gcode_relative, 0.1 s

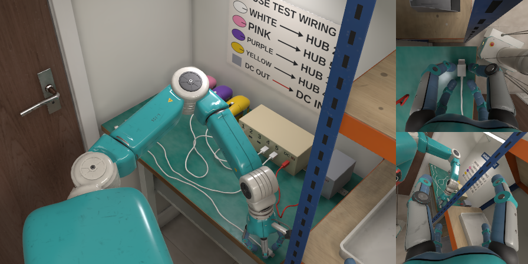R 338 -195 380, 20 97 -15, 97 -21 -9, 126, tips 0 -73 123, 72 0 123, 0 72 123, -72 0 123. L 419 121 15, 8 -18 -98, -40 -91 14, 35, tips 0 24 123, 24 0 123, 0 -24 123, -23 0 123. Base. Camera 31 -413 1011, 26 68 -68, 93 -37 0

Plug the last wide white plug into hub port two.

T2 G91 G1 X0.3 Y0.9 Z1.0 A0.0 B0.0 C0.0 S25.9
